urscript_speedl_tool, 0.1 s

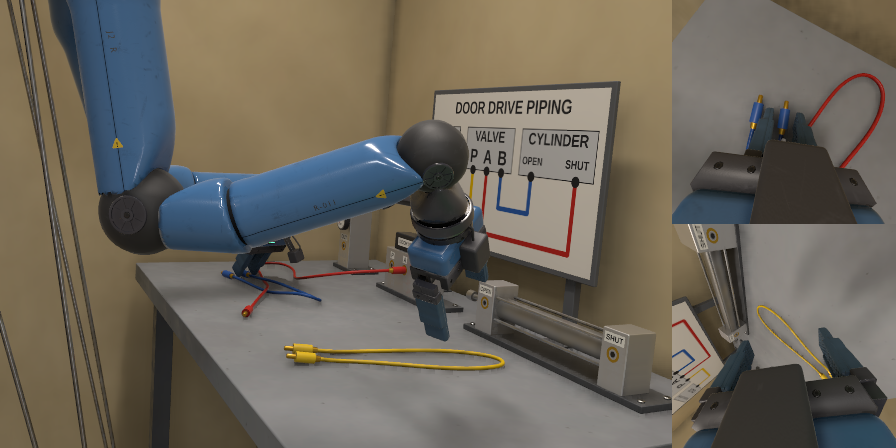R 164 193 862, 28 79 54, -52 60 -61, 94. L -175 299 1511, -41 79 45, 74 0 67, 30. Base. Camera 321, 1 13 99, 100 -7 0

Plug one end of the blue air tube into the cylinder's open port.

speedl(in_tool([0.000, 0.000, 0.000, 0.00, 0.00, 0.00]), a=5) # right
rq_move(0) # right
speedl(in_tool([0.001, 0.001, 0.012, 0.00, 0.00, 0.00]), a=5) # left
rq_move(255) # left
set_base([0.000, 0.000, 0.00])
